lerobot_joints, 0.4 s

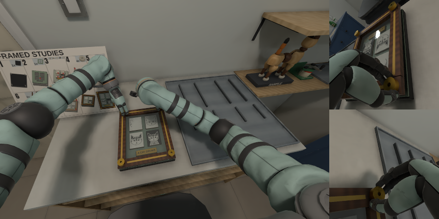R joints 58 18 -40 94 82 -161 160, 538 -90 56, 0 1 -100, 74 -67 -1, 19, tips 13 23 105, 20 56 106, 5 54 105. L joints 83 25 -63 41 155 -128 -68, 540 90 56, 0 0 -100, 84 54 0, 19, tips 13 -22 104, 20 -55 106, 6 -53 106. Torso joints 241. Base. Head -12 42. Camera 143 -17 511, 63 -15 -76, -20 -98 3
{"right_j1.pos": 57.6, "right_j2.pos": 17.9, "right_j3.pos": -40.3, "right_j4.pos": 93.7, "right_j5.pos": 81.6, "right_j6.pos": -161.4, "right_j7.pos": 159.5, "right_grip.pos": 24, "right_thumb_x.pos": 12.9, "right_thumb_y.pos": 23.2, "right_thumb_z.pos": 104.5, "right_index_x.pos": 19.8, "right_index_y.pos": 55.6, "right_index_z.pos": 106.0, "right_middle_x.pos": 5.2, "right_middle_y.pos": 54.1, "right_middle_z.pos": 105.1, "left_j1.pos": 82.6, "left_j2.pos": 24.8, "left_j3.pos": -62.6, "left_j4.pos": 41.4, "left_j5.pos": 155.0, "left_j6.pos": -127.6, "left_j7.pos": -68.3, "left_grip.pos": 24, "left_thumb_x.pos": 12.8, "left_thumb_y.pos": -22.1, "left_thumb_z.pos": 104.4, "left_index_x.pos": 20.0, "left_index_y.pos": -54.8, "left_index_z.pos": 105.7, "left_middle_x.pos": 5.5, "left_middle_y.pos": -53.4, "left_middle_z.pos": 105.7, "t1.pos": 240.5, "forward.pos": 0.0, "left.pos": 0.0, "turn_left.pos": 0.0, "pan.pos": -11.5, "tilt.pos": 42.5}

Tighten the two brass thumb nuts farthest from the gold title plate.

{"right_j1.pos": 57.7, "right_j2.pos": 30.6, "right_j3.pos": -44.3, "right_j4.pos": 104.1, "right_j5.pos": 68.1, "right_j6.pos": -124.8, "right_j7.pos": 113.9, "right_grip.pos": 38, "right_thumb_x.pos": 12.8, "right_thumb_y.pos": 16.6, "right_thumb_z.pos": 104.5, "right_index_x.pos": 20.1, "right_index_y.pos": 63.2, "right_index_z.pos": 105.0, "right_middle_x.pos": 5.2, "right_middle_y.pos": 61.7, "right_middle_z.pos": 105.1, "left_j1.pos": 74.4, "left_j2.pos": 36.8, "left_j3.pos": -56.0, "left_j4.pos": 64.6, "left_j5.pos": 139.5, "left_j6.pos": -100.8, "left_j7.pos": -48.3, "left_grip.pos": 38, "left_thumb_x.pos": 12.6, "left_thumb_y.pos": -15.5, "left_thumb_z.pos": 104.5, "left_index_x.pos": 19.6, "left_index_y.pos": -61.3, "left_index_z.pos": 105.6, "left_middle_x.pos": 5.5, "left_middle_y.pos": -62.2, "left_middle_z.pos": 105.7, "t1.pos": 241.1, "forward.pos": 0.1, "left.pos": -0.1, "turn_left.pos": 0.0, "pan.pos": -11.5, "tilt.pos": 42.5}
